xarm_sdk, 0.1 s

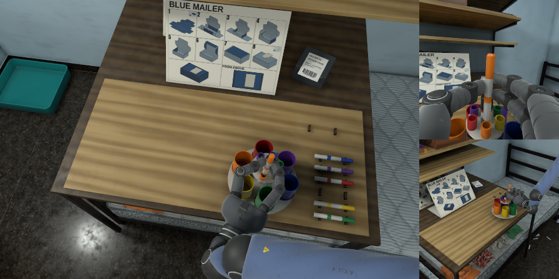R 814 -166 1032, 97 -23 0, -23 -97 -1, 9, tips 0 -16 176, 15 15 178, -15 15 178. Base. Camera 491 -112 1797, 43 13 -90, 26 -97 -1
arm.set_servo_cartesian([814.1, -166.1, 1031.6, -74.7, -89.2, -118.9])
arm.set_gripper_position(51)
arm.move_thumb(0.0, -16.4, 176.2)
arm.move_index(15.2, 15.2, 177.6)
arm.move_middle(-15.2, 15.1, 178.0)
base.move(0.0, 0.0, 0.0)

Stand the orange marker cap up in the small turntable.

arm.set_servo_cartesian([812.9, -165.5, 1028.0, -117.8, -89.3, -75.7])
arm.set_gripper_position(0)
arm.move_thumb(0.0, -10.4, 173.5)
arm.move_index(15.2, 9.7, 175.7)
arm.move_middle(-15.2, 9.2, 175.8)
